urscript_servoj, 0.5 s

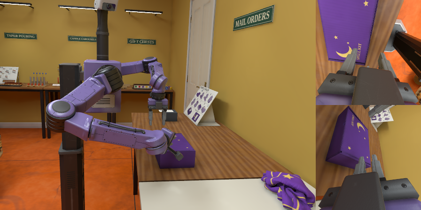R joints 115 139 45 121 -22 -72 -146, 324 -354 954, 54 80 -26, 43 1 90, 20. L joints 102 -10 80 93 -51 -92 32, 312 -163 981, 0 -1 -100, -99 10 0, 56. Torso joints 787. Base. Camera 3 -1314 1306, 25 95 -19, 97 -25 4
servoj([2.0069, 2.4231, 0.7894, 2.1060, -0.3757, -1.2506, -2.5455]) # right
rq_move(202) # right
servoj([1.7882, -0.1794, 1.3920, 1.6220, -0.8894, -1.5993, 0.5592]) # left
rq_move(103) # left
set_torso([0.787])
set_base([0.000, 0.000, 0.0000])

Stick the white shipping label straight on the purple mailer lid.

servoj([2.0038, 2.4306, 0.7924, 2.1053, -0.3699, -1.2597, -2.5489]) # right
servoj([1.7944, -0.1852, 1.3949, 1.6238, -0.8841, -1.6035, 0.5685]) # left
set_base([-0.004, 0.000, -0.0287])
